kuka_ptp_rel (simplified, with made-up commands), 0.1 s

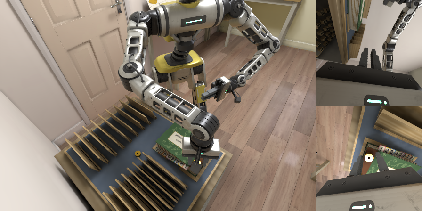R joints 77 22 -84 56 -100 84 57, 574 -173 76, 0 0 -100, -40 -92 0, 38. L joints 26 48 -73 116 -2 17 -46, 320 -21 123, 22 -97 2, 6 4 100, 10. Torso joints 387. Base. Camera 804 -340 642, -69 14 -71, 28 96 -7

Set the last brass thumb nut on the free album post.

R: PTP_REL {A1 0.27, A2 0.14, A3 0.07, A4 0.29, A5 0.11, A6 0.32, A7 0.13}
